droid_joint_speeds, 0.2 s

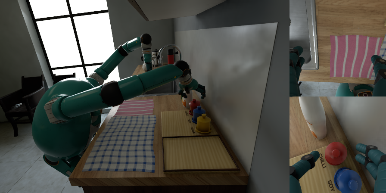R joints 129 49 -88 54 125 -59 46, 732 -57 128, 35 54 -76, 92 -36 17, 70, tips 0 -44 145, 12 43 147, -12 43 147. L joints 152 72 -96 92 -57 101 -39, 489 201 194, 0 0 -100, 0 -100 0, 126, tips 0 75 145, 12 -74 147, -12 -74 147. Torso joints 377. Base. Camera 563 -848 456, -11 92 -37, 99 7 -11

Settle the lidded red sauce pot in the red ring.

[-0.09, -0.04, 0.01, 0.01, -0.04, 0.08, 0.00, 0.44, 0.000, 0.000, 0.000, 0.000, 0.000, 0.000, 0.000, 0.000, 0.000, 0.00, 0.00, 0.00, 0.00, 0.00, 0.00, 0.00, 0.00, 0.000, 0.000, 0.000, 0.000, 0.000, 0.000, 0.000, 0.000, 0.000, 0.000, 0.000, 0.000, 0.00]
